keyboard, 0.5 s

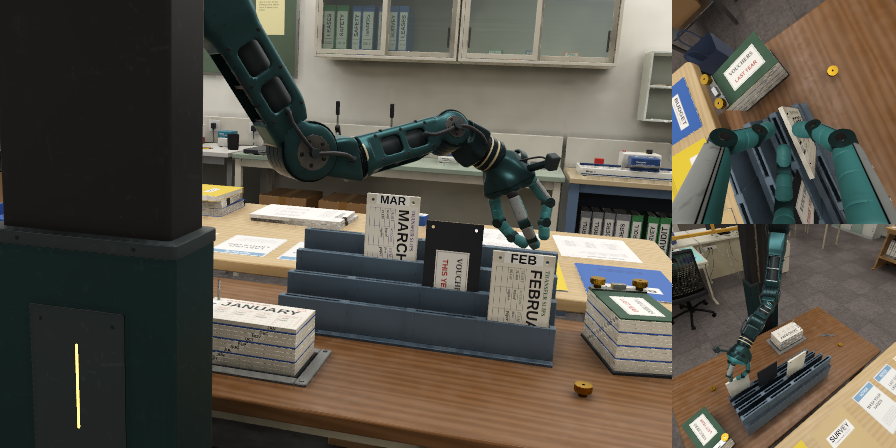R 354 238 1175, 46 89 -4, -86 43 -29, 23, tips 0 -20 152, 17 10 153, -17 10 152. Base. Camera 461, 1 19 98, 100 -4 0

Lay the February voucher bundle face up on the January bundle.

> d1 f30 s1
